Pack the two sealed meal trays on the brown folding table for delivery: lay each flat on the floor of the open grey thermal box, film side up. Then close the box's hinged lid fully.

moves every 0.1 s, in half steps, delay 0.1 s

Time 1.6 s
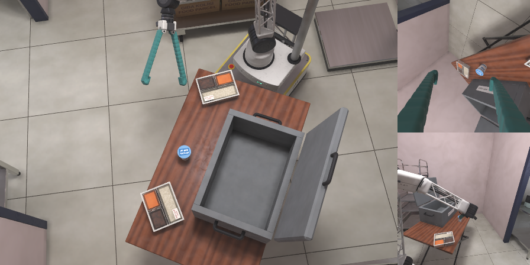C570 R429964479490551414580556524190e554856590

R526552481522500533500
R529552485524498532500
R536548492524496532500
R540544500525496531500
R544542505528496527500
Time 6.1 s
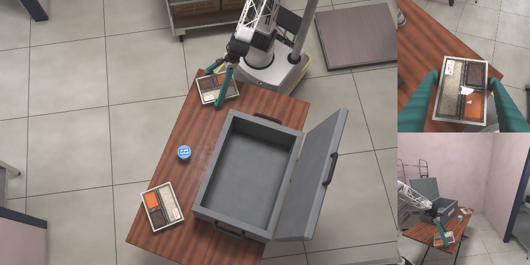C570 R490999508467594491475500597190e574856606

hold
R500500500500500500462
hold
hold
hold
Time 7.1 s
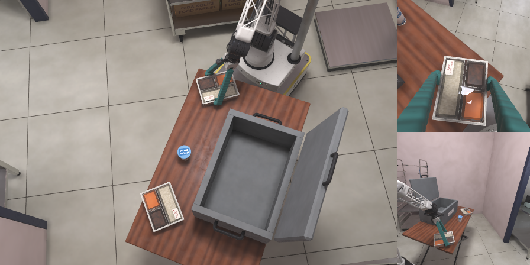C570 R490999508467594491475500597171e573856605

hold
R499494502
R501478498
R502454497
R503426492
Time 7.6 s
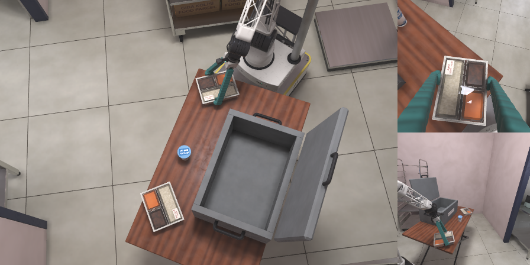C570 R490999508466594491475500597171e574856607

R504406486501498498500
R507394478500496500500
R510392470500496500500
R513392465498494499500
R514394459498492499500
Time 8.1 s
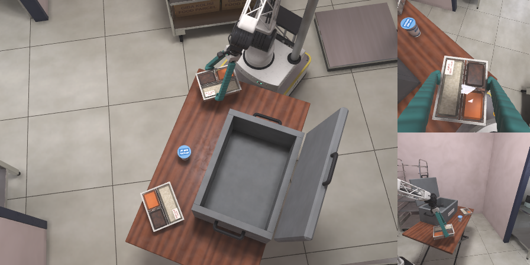C570 R492999502467594491471499596171e579858619

R518396454498490499500
R520402446500488500500
R525406440498486499500
R526412434498486499500
R529418426498482499500
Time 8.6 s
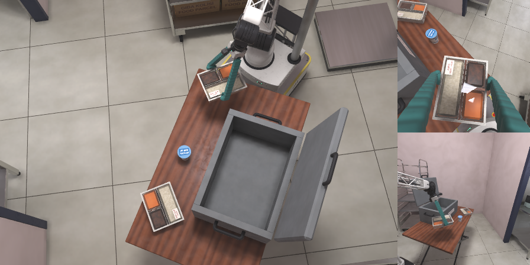C570 R497981489468594488462499593171e577858620

R533428419498480499500
R537440412498478499500
R541448407498476499500
R544458402498474496500
R545466401498472496500
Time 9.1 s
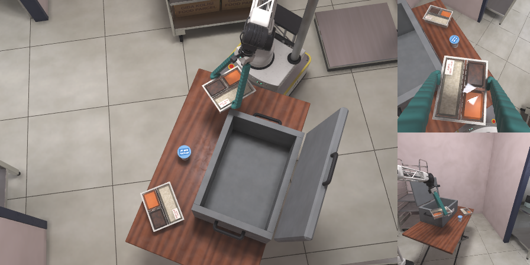C570 R508964465471594482444498583171e570856609

R544474398497472498500
R547480397497474498500
R547484397497474498500
R547488397498472496500
R547492397499472497500
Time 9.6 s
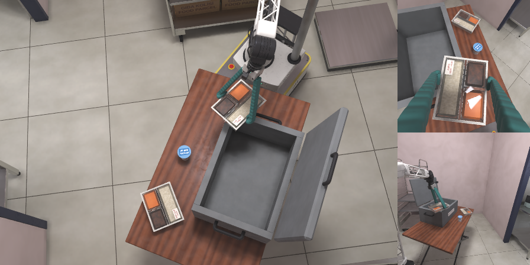C570 R520960438476594475425499567171e566855591

R547496397498474499500
R547500397497476498500
R547502397497476498500
R547506397497476498500
R546508399497478498500
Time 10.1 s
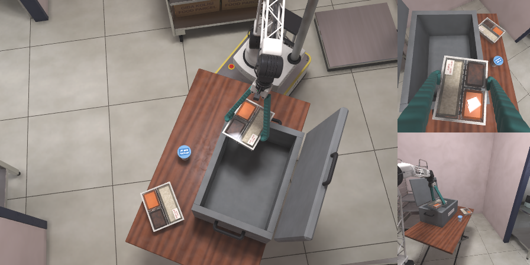C570 R532960414482594472414499550171e564856575

R547514402497478498500
R540520412499480497500
R528524437498486499500
R517522463
R509510487497496498500
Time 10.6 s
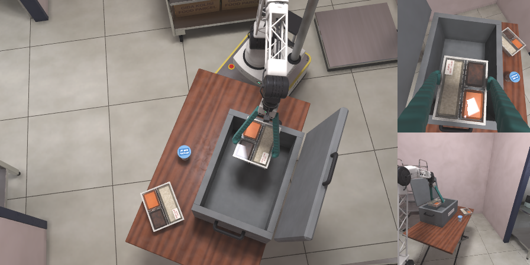C570 R542966393487594469407499536171e564859555

hold
hold
R500496500
R500504500
R501526498
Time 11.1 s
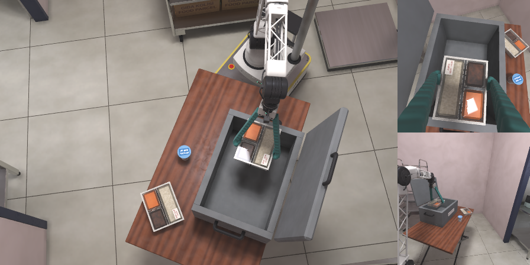C570 R542967392488594468406500535171e564859554

R501552498
R502580501
R502596501
R502604501
R502604501503500499500
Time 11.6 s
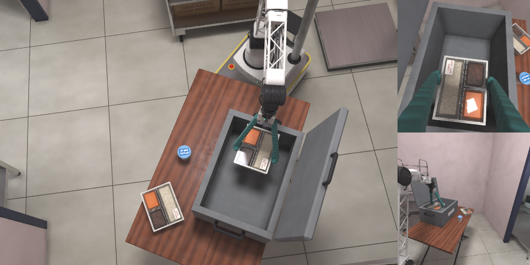C570 R543987391488594467406500535170e564860552

R501602503
R499596502
R500584504
R500574504
R501564503
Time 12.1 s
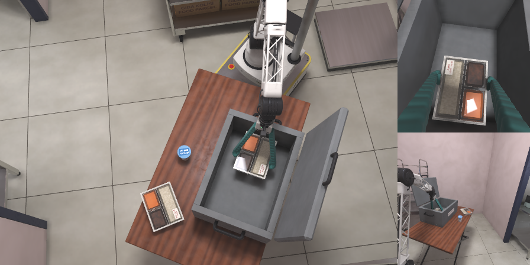C570 R543999392488594467406500535170e563862544

R499554502
R501542503
R499532502
R501522503
R501512503
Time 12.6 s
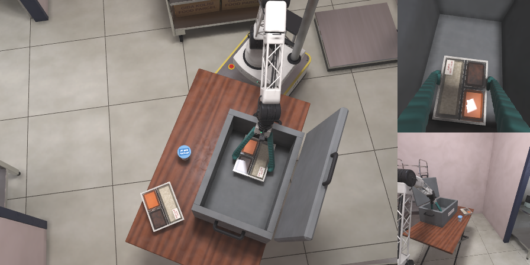C570 R543999392488594468406500535170e563864538

R499504502
R500504500
hold
hold
R500496500
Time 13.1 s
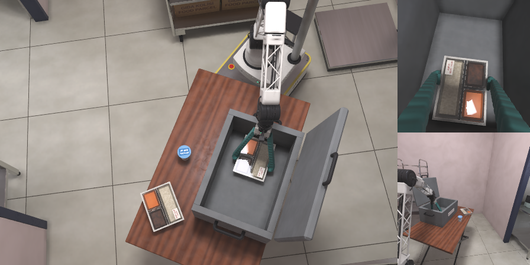C570 R543999392488594468406500535171e562864537

R500496500
hold
hold
hold
R500500500500500500519
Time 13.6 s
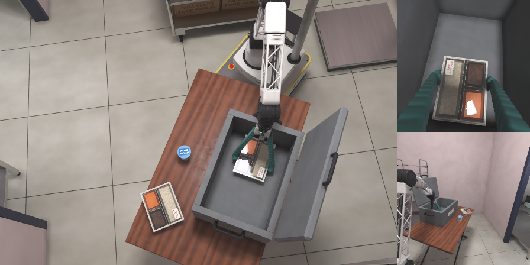C570 R543999392488594468406500535170e563864537

hold
hold
hold
hold
hold
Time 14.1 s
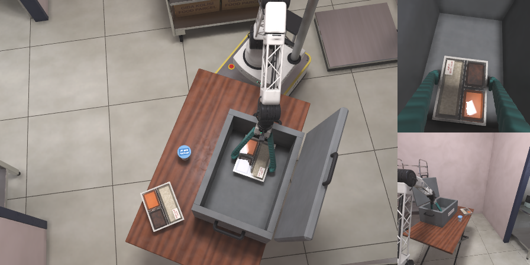C570 R543999392488594468406500535189e563864537

R499498502
R498482499
R498460496
R496430488500498500500
R491408480497496501500
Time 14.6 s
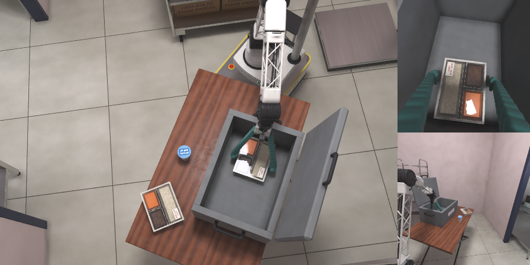C570 R542999390488594468406500535190e563863540

R487396472497494501500
R484394466497494501500
R477398459497492501500
R469400456496490502500
R460406455494490501500
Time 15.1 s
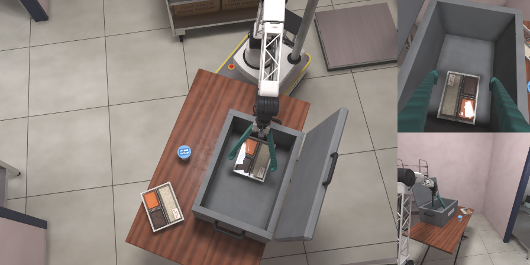C570 R538994382490593465404500529190e561862543

R451410454493488503500
R434422455493488503500
R423434457492486502500
R408452462491486503500
R397464467491484503500
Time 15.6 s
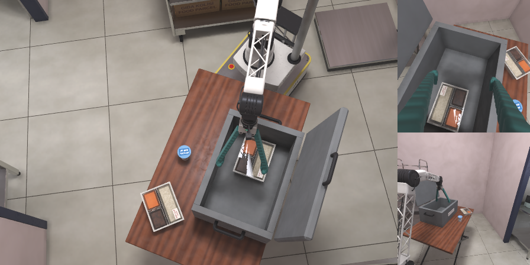C570 R522973371494592460401501517190e556864539

R392478471491484503500
R389488476491486503500
R388496478491486503500
R387500480492486502500
R389504481492486502500
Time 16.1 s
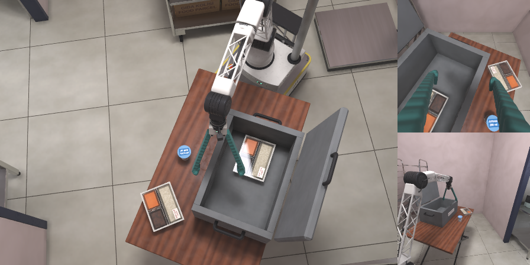C570 R493968364500589454400501502190e543867532

R390502479491486503500
R390504479491486503500
R389510476492486502500
R390516474490486501500
R393520474490484501500
